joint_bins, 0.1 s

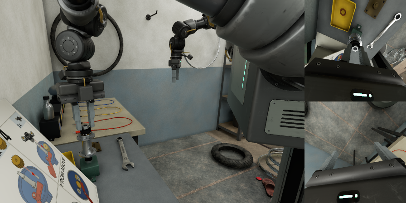R joints -18 125 14 117 -67 26 133, 396 -495 1008, 0 0 -100, 0 100 0, 110. L joints 116 20 -117 98 -70 23 -49, 541 176 958, -1 0 -100, -56 -83 1, 24. Torso joints 665. Camera 231 547 1146, 28 -92 -26, -96 -29 1

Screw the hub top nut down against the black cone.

128 128 128 128 128 128 128 255 128 129 128 129 129 128 173 56 128
